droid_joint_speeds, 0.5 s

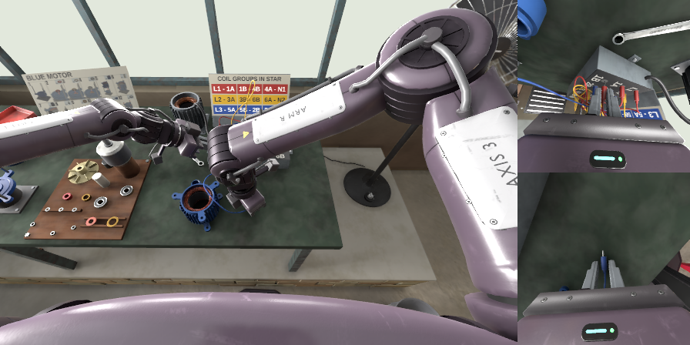R joints 106 -6 -122 95 -62 9 61, 406 39 22, 9 -10 -99, -78 -63 0, 18. L joints 91 59 -111 97 -27 14 72, 581 164 82, 36 -62 -70, 86 50 0, 9. Torso joints 636. Base. Head 2 55. Camera 128 5 589, 58 2 -82, 4 -100 0

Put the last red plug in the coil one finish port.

[-0.03, -0.01, -0.02, -0.03, 0.01, -0.01, -0.02, 1.00, -0.04, -0.01, -0.01, -0.03, 0.03, 0.01, -0.02, 1.00, -0.001, 0.000, 0.000, 0.000, 0.00, 0.00]
